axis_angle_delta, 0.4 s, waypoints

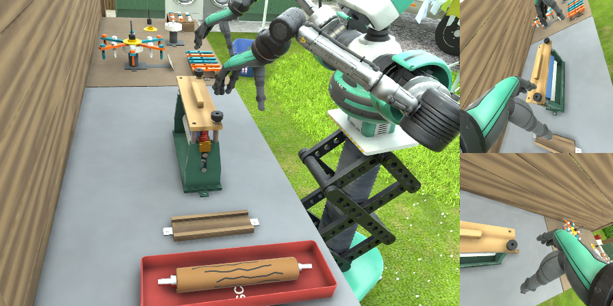R 507 -178 299, 0 0 -100, 85 -52 0, 96, tips 15 -13 123, 21 106 124, 4 106 125, -13 107 121, -28 104 102. L 505 189 300, 0 0 -100, -54 84 0, 96, tips 15 12 123, 21 -102 126, 4 -106 125, -13 -107 122, -27 -101 104. Base. Camera 741 958 664, -23 -80 -55, -97 22 8

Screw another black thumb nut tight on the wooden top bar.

right position: -2.6 -1.7 0.9; rotation: 0.00 0.00 1.00 32.0; thumb: 0.0 0.0 0.0; index: 0.0 0.0 0.0; middle: 0.0 0.0 0.0; ring: 0.0 0.0 0.0; little: 0.0 0.1 0.0
left position: -2.6 1.7 0.9; rotation: 0.00 0.00 1.00 27.0; thumb: 0.0 0.0 0.0; index: 0.0 -0.4 -0.1; middle: 0.0 0.0 0.0; ring: 0.0 0.0 0.0; little: -0.1 -0.3 -0.1
base: 0.0 0.0 0.0
